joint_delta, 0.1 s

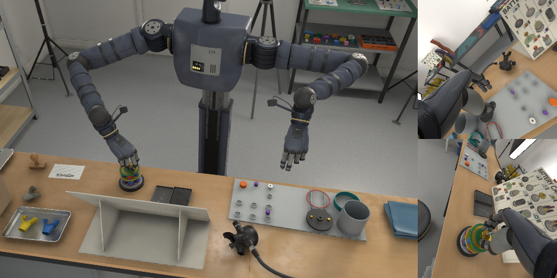R joints 61 58 -76 104 92 -51 -34, 490 -189 103, 0 -1 -100, 33 94 -1, 19, tips 15 28 124, 24 61 125, 6 63 126, -9 41 66, -21 39 59. L joints 88 93 -88 128 67 -60 41, 439 379 234, 0 0 -100, -100 0 0, 31, tips 15 -24 125, 24 -70 126, 6 -70 125, -10 -40 66, -21 -39 59. Torso joints 828. Base. Camera 1375 335 1112, -73 -18 -66, -26 96 3

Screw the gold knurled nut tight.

R463522520574298536816483t501515496i498494498m499489496r500500497l501500498 L500500500501499499501499m500500500r500499500l500500500 B500500500
